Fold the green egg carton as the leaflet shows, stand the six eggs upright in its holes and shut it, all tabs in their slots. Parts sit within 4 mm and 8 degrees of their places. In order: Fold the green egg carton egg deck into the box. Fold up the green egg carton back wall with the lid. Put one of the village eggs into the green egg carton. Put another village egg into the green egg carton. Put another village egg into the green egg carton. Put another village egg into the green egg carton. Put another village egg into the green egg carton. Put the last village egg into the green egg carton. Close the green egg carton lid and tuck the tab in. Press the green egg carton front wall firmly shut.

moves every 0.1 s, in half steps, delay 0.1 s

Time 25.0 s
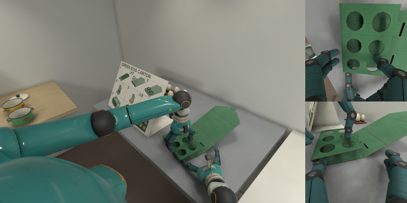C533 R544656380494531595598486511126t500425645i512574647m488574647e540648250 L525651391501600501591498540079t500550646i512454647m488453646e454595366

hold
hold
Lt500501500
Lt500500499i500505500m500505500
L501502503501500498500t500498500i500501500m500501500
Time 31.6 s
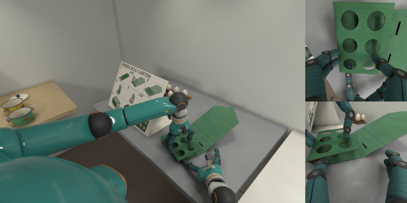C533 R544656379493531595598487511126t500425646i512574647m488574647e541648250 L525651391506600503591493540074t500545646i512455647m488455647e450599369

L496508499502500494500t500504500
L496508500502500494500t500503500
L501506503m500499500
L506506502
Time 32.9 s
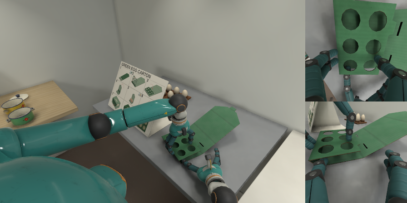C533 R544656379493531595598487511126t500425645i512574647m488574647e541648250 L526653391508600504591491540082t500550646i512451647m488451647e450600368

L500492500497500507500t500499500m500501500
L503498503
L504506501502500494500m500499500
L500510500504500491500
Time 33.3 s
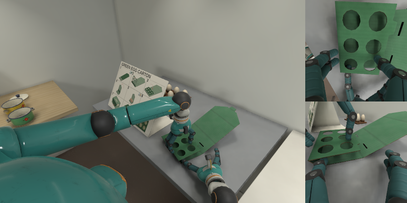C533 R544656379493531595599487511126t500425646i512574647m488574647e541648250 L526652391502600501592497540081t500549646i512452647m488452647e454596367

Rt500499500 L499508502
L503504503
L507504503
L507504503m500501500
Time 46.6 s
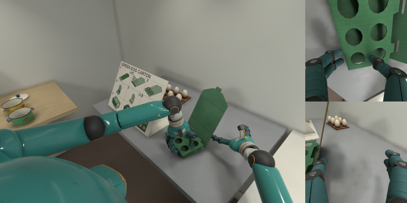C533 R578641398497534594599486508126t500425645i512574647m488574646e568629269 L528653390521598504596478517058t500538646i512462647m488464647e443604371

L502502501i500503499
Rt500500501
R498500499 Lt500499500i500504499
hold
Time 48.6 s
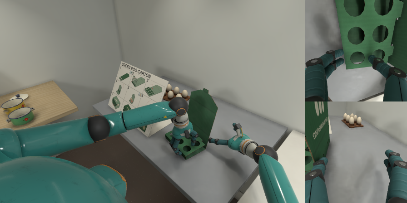C533 R574646405473536589593486534126t500425645i512574647m488574646e570624279 L531653389516598507591482538056t500537646i512464647m488464647e448602368

R494506498 L504502500496500505500t500501500
R494506498500500500500 L504502500498500506500
L504502501499500504500
R496504499e504498495 L502504501497500503500t500502500
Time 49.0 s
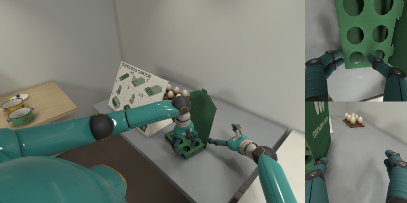C533 R573647404472536589593485534126t500426646i512574647m488574646e569625280 L531653389512599505592487538056t500536645i512463647m488464647e452599367

R494504498e505498493 L502504501i500505499
R494504498t500496498 L503504499499500502500t500503500
R494504498 L503504499499500502500i500506499
Rt500495498 Lt500504501i500507499m500501500
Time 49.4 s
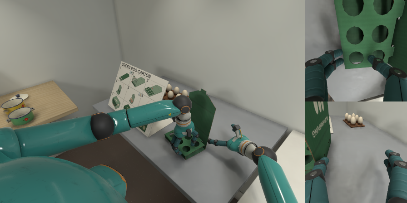C533 R573647404473536589593486534126t500427646i512574647m488574646e570624279 L531653389511599504592488538056t500535645i512462647m488463647e453598366

hold
Rt500494498
Lt500504501i500508499
Rt500494497 Lt500505501
R498504499 L502506501
Rt500493497 L502508501499500502500i500509498m500502499
Lt500505501
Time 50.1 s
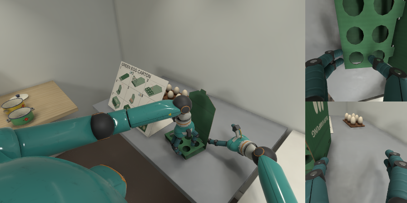C533 R573647404473536589593485534126t500426646i512574647m488574646e570624279 L531653389511599504592488538056t500536645i512462647m488463647e453598366

L502508501499500504500i500509499
Rt500493497 Lt500505501i500509499
R494504500t500493496 Lm500501500
L502508501t500506502
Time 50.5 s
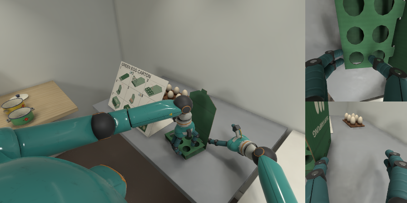C533 R573647404473536589593485534126t500426646i512574647m488574646e570624279 L531653389510599504592489538056t500536645i512463646m488464646e454597366

Rt500492496 L502508501497500503500i500510499
R494504498 Lm500502501
L504508501499500502500
Lt500501500m500500501
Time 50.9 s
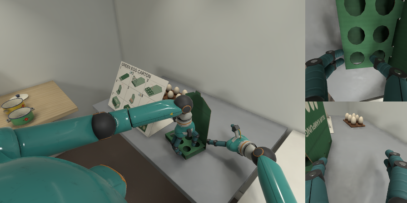C533 R572648404472536589593485534126t500423645i512574647m488574646e570625279 L531654389509600503592490538059t500540646i512465646m488464646e455597365

Lm500499500
R496504499t500496498 L502504501501500498500t500499500
R494504498 L504502501501500496500t500499500
R493506495t500497498 L506502502502500494500t500498500
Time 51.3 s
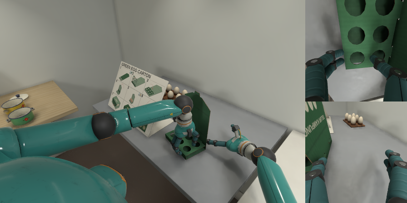C533 R572648404473536589593486534126t500423645i512574647m488574646e570625279 L531654389510599503592489538059t500540646i512465646m488464647e454597365

R493506497 L507502503i500508500
Rt500495498 L507502503t500498500
L506502502501502498500t500498499
hold
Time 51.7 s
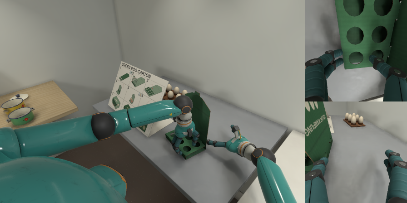C533 R572648403473536589593486534126t500426645i512574647m488574646e570625278 L532653390511599504591488539059t500539646i512462647m488463647e454598366

Li500511499
Li500505500
R501504503 L500500500t500492499i500508499m500507499
R508504507t500493497 L495496496t500484497i500513498m500513498
R514504509 L493490495t500479495i500518497m500517497
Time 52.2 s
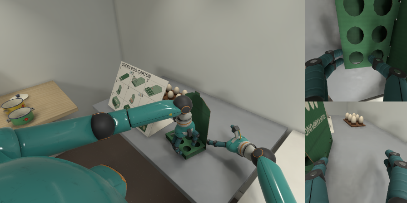C533 R572648404472536589593486534126t500424645i512574647m488574646e570625278 L532653389512599504592487538052t500533645i512463647m488465647e454598366

R516500504 L491480495t500489497i500511498m500509498e490508505
R522492483t500497498 L486466492t500494500i500510499m500508499
R531480458t500498499 L480452490t500517504i500491502m500490502
R541470438t500503501 L473436487501498498500i500489502
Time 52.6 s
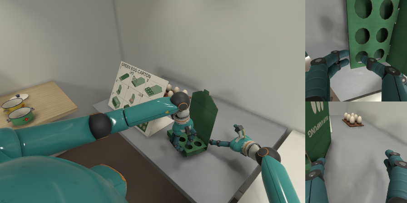C533 R576647402473536589593485534126t500420643i512574647m488574646e570624279 L529647388513599505592487538025t500519642i512477645m488477645e450599368

R535470441t500504502 L474436490501498496500t500514502i500490501
R519482467t500504502 L484466496m500496500
L496494499
hold
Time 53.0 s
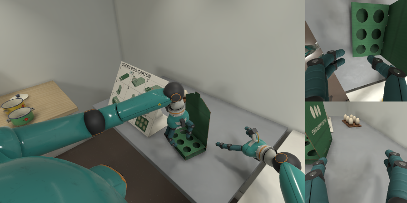C533 R582642392473536589593485534126t500424645i512574647m488574646e574622269 L525637386515599506591484538051t500535645i512466646m488466647e445598372

Rt500501500
hold
R500496496 L497490501501500496500
R503480480 L486454508508498486500
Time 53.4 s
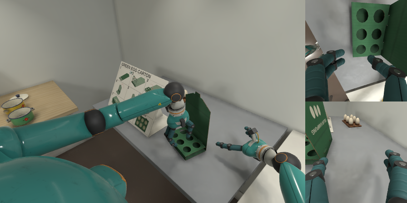C533 R582642392473536589593485534126t500425645i512574647m488574646e574622269 L525637386515599506591484538052t500535645i512466646m488466646e445598372

R507464464 L476418517514496475500
R508458458 L475408520514496469500
R508454456 L478412524514496469500e452500525
R505440448 L480412524514496469500e461498519
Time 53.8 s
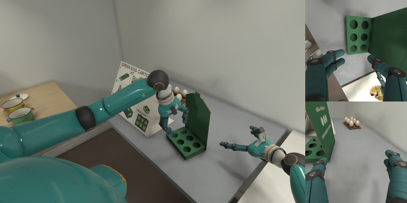C533 R583634384473536589593485534126t500425645i512574647m488574646e577619262 L521619390533593515585463538052t500535645i512466646m488466646e436598378

R501422441 L480406524514496469500e462492520
R502416434 L480408524516496470500e463490518
R502418434 L480412524515496472500e466492515
R502416434 L483420523513496473500
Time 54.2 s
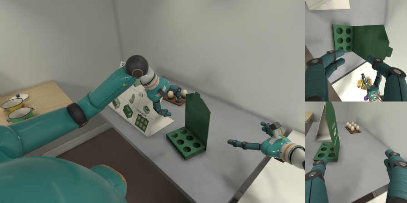C533 R584617371473536589593485534126t500425645i512574647m488574646e582609248 L517599396553580527572440535052t500535645i512466646m488466646e427597382

R501420436 L487436518510498478500
R501428442 L492466510507498488500
R501440453 L497488503
R500468477
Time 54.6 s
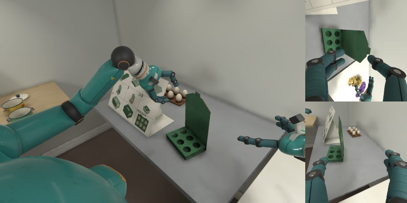C533 R584601357473536589593485534126t500425645i512574647m488574646e583599235 L514587400563570533562429532052t500535645i512466646m488466646e422595384

R502490494
L502502501
hold
hold
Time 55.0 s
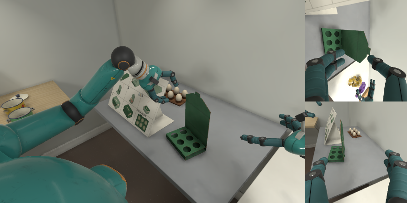C533 R584598355473536589593485534126t500425645i512574647m488574646e583597233 L514587400563570533562429533052t500535645i512466646m488466646e422596384

hold
L500500500499502502500
L497500503503504503500
L493500508509506505500
L486502514514508509500e478478513
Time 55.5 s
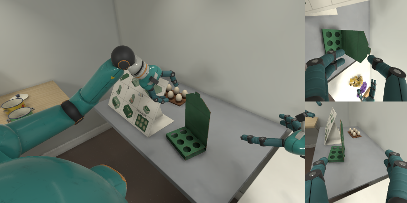C533 R584598355473536589593485534126t500425645i512574647m488574646e583597233 L514587400562571533564430530052t500535645i512466646m488466646e422595385

L479500522518512515500e468462518
L471500530523514519500e461454519
L465502536525516524500e454448519
L454504542525518529500e446442518
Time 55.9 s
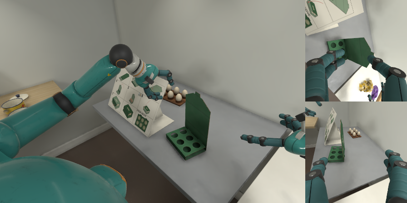C533 R584598355473536589593485534126t500425645i512574647m488574646e583597233 L509588406556573539575435513052t500535645i512466646m488466646e416588388

L440500550526518532500e437434514
L429500556526518533500e430432510
L416500562523516535500e424428503
L404498566519514533500e420428495
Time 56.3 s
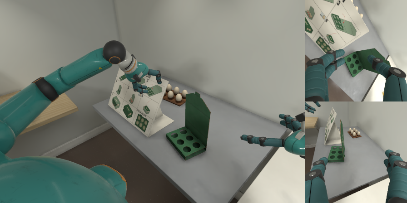C533 R584598355473536589593485534126t500425645i512574647m488574646e583597233 L495588417544576547589455490052t500535645i512466646m488466646e402574391

L391492567515512534500e415428487
L381492564511508532500e416432479
L376490560508506529500e417438470
L373488552505506526500e419444465
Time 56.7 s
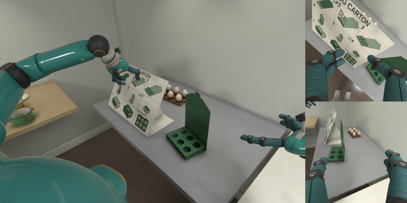C533 R584598355473536589593485535126t500425645i512574647m488574646e583597233 L470587432528580553596480479052t500535645i512466646m488466646e384559389

L371488545502504522500e421452459
L375492536502500518500e428462458
L387488527499500513500e435466456
L399496519496500509500e445476460
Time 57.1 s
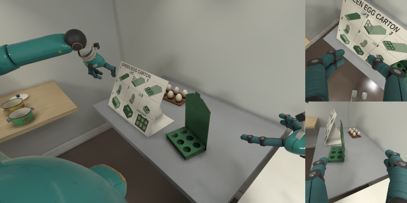C533 R584598355473536589593485535126t500425645i512574647m488574646e583597233 L442585442517582555597495476052t500535645i512466646m488466646e366548380

L411494513498500506500e452482462
L426496508498500506500e459488467
L442500506e471494476
L463500503499498502500e482498485
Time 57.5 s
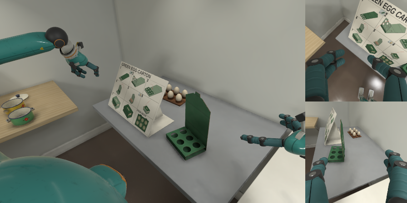C533 R584598355473536589593485534126t500425645i512574647m488574646e583597233 L424584445514584553597499476052t500535645i512466646m488466646e355544372

L480500501e493498491
L494502500
hold
hold
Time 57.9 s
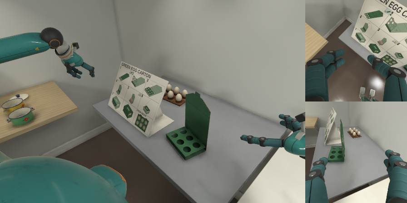C533 R584598355473536589593485534126t500425645i512574647m488574646e583597233 L420584445513584553597500477052t500535645i512466646m488466646e353543369

hold
hold
B501502498
B502504496
B503507493
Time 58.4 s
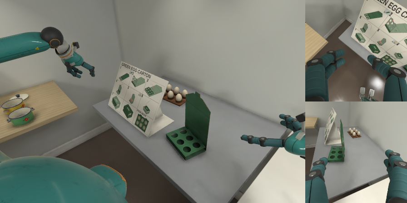C533 R584598355473536589593485534126t500425645i512574647m488574646e583597233 L420584445513584553597500476052t500535645i512466646m488466646e353543370

B504510491
B505512488
B506514486
B507517483
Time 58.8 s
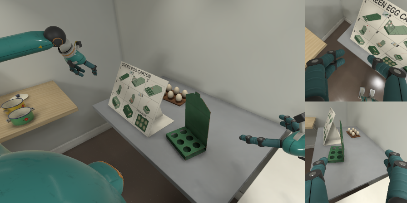C533 R583598355475536590594485532126t500425645i512574647m488574646e578597232 L422584449514584553597500474052t500535645i512466646m488466646e352543375

B508520481
B509522479
B510523477
B510525474
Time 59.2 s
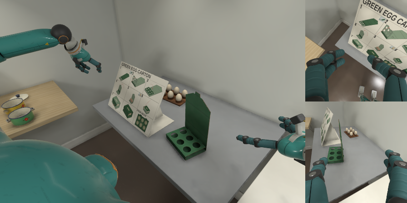C533 R581598354481536591596485525126t500425645i512574647m488574646e569597232 L426584458518584552595500468052t500535645i512466646m488466646e352543388

B511528472
B513530471
B514531470
B514532468
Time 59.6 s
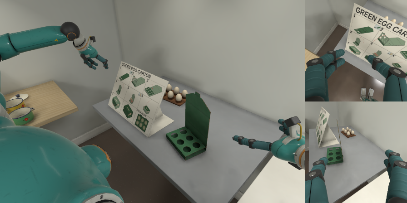C533 R578598352489536593597485517126t500425645i512574647m488574646e557597232 L433584470522584550591500460052t500535645i512466646m488466646e353543405

B514534466
B515535465
B516536464
B516537464
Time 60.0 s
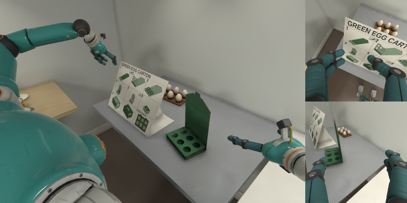C533 R574598350499536593599485507126t500425645i512574647m488574646e541597233 L442584483527584547587500450052t500535645i512466646m488466646e356543427

B516538463
B516538462
B517538461
B517538462
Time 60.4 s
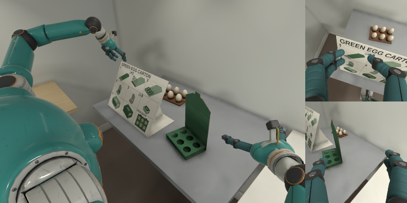C533 R570598349510536593599485495126t500425645i512574647m488574646e523597237 L454584496533584544580500440052t500535645i512466646m488466646e362543450

B517539462
B517539461
B517538462
B516538462
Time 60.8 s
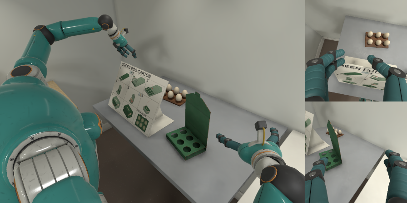C533 R566598349521536591598485484126t500425645i512574647m488574646e506597242 L468584508538584540573500431052t500535645i512466646m488466646e371543474

B516537463
B516536464
R500500500 B515535465
B515534466
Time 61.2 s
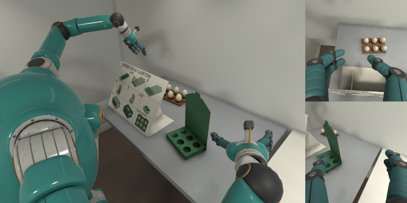C533 R561598349531536588595485473126t500425645i512574647m488574646e490597250 L483584518542584535564500423052t500535645i512466646m488466646e382543495

B514533468
B513532469
B512530471
B512528472
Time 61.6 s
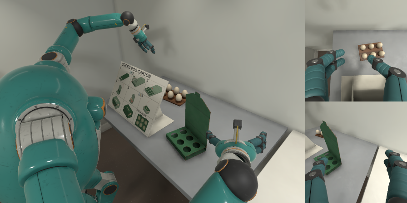C533 R557598349540536584592485463126t500425645i512574647m488574646e476597258 L496584526545584531556500417052t500535645i512466646m488466646e394543513

B511526474
B510524476
B509522478
B509519480
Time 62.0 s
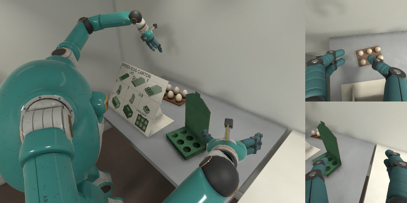C533 R555598350546536581589485456126t500425645i512574647m488574646e466597265 L507584530547584527550500413052t500535645i512466646m488466646e405543526

B508517483
B506515486
B505513488
B504510490
